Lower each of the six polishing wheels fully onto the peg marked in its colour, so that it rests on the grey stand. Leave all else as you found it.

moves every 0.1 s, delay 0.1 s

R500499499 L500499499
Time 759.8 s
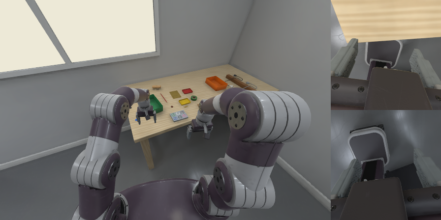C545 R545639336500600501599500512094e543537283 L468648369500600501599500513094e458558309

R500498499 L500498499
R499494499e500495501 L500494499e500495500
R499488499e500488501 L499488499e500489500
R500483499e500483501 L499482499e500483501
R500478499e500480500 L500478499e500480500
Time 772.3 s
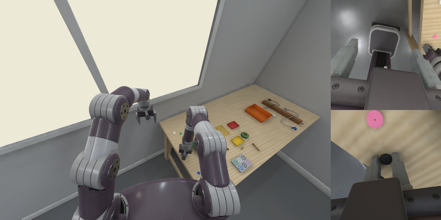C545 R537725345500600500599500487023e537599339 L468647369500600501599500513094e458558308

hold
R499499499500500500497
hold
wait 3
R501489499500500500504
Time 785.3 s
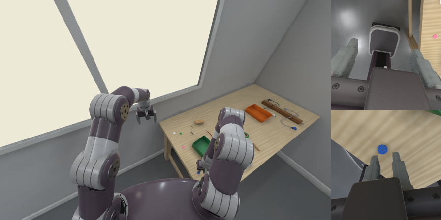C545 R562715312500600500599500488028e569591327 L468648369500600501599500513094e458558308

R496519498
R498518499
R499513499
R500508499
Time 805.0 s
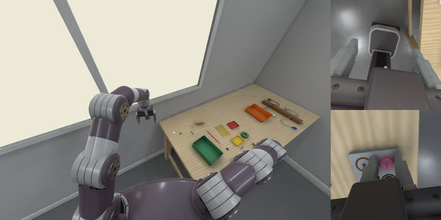C545 R660720329508600505548500412030e610616302 L468647369500600501599500513094e457558308

hold
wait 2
R499488499
R498476500
R490464504500496499500
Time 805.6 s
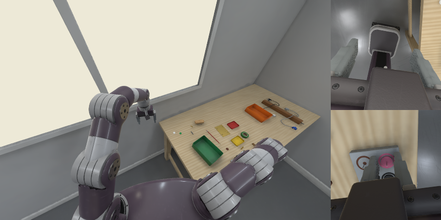C545 R660717329509600505548500412029e610614302 L468647369500600501599500513094e457558308

R479460509500491500500
R466467516500489500500
R455480521499488500500
R449490524499488501500
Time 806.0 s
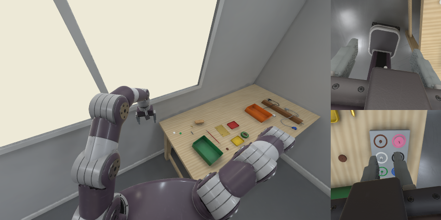C545 R650704335509599506558500419029e606597305 L468647369500600501599500513094e457558309

R447496525500489501500
R447499525500489501500
R446499524500488501500
R447498524500488501500
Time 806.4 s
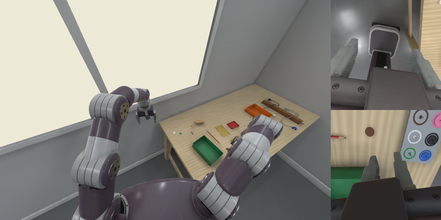C545 R628702346508599507571499429029e595589313 L468647369500600501599500513094e457558308

R447498525501489501500
R447499525501489501500
R447499525500489501500
R446499525500488501500
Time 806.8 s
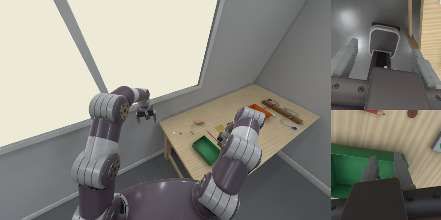C545 R606702357507599508581499442029e584586321 L468647369500600501599500513094e458557308

R447500524501488501500
R447499525501489501500
R447499525501489501500
R447499525500488501500
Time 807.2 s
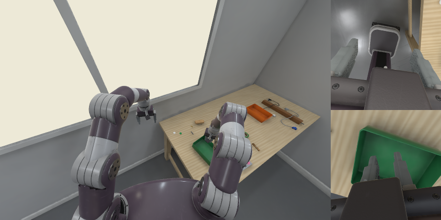C545 R584702368505599509590500456029e570585328 L468647369500600501599500513094e458557308

R447499525500488501500
R447499525500489501500
R447499525501489501500
R446499526501489501500
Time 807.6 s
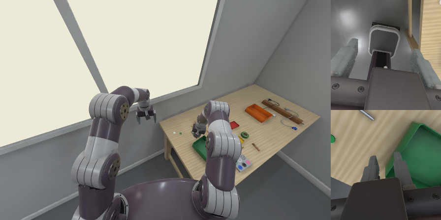C545 R562702378503600509596500472029e556587334 L468647369500600501599500513094e458557308

R446499525501488501500
R447500525500488501500
R447500525500489501500
R448504525501489501500
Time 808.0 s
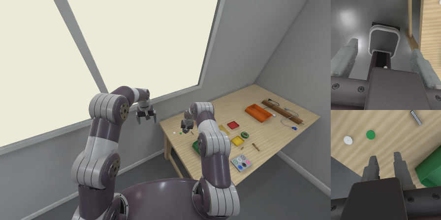C545 R540702389501600509599501488029e542592338 L468647369500600501599500513094e458557308

R451509523501488501500
R463519517501488500500
R476526510501489500500
R488525505501489500500
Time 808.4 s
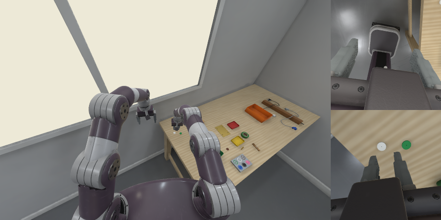C545 R522708398499600509600500504029e531603341 L468647369500600501599500513094e458557308

R495518501501489500500
R498509500501493500500
hold
hold
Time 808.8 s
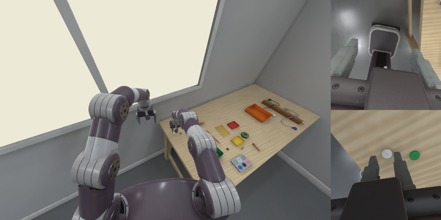C545 R520715399498600509599500516029e529612341 L468647369500600501599500513094e458557308

hold
hold
hold
R501500499
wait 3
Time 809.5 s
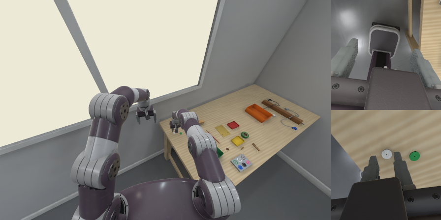C545 R520715399498600510599500516029e529612341 L468647369500600501599500513094e458557308

R500506499
R500513500
R500517500
R500516500
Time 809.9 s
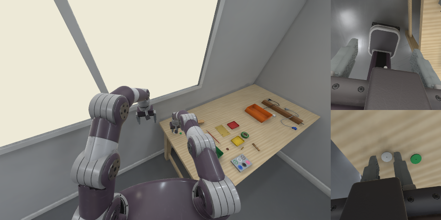C545 R520719399498600510599500516029e530616341 L468647369500600501599500513094e458557308

R500512499
R500508499
hold
hold
